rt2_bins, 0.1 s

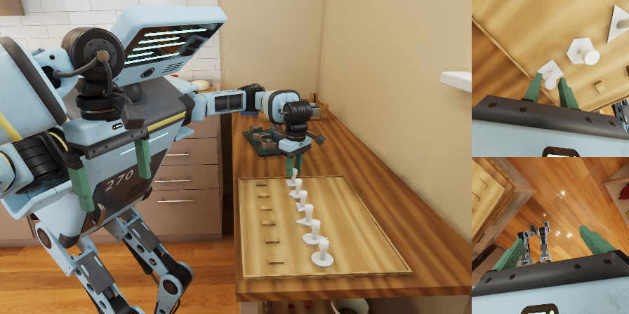R 378 -261 296, 0 0 -100, 0 -100 0, 110. L 454 381 58, 0 1 -100, -33 -94 -1, 33. Base. Camera 784 -570 549, -46 79 -40, 87 50 -2

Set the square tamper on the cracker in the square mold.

0 128 128 128 128 128 128 0 128 128 128 128 128 128 225 128 128 128
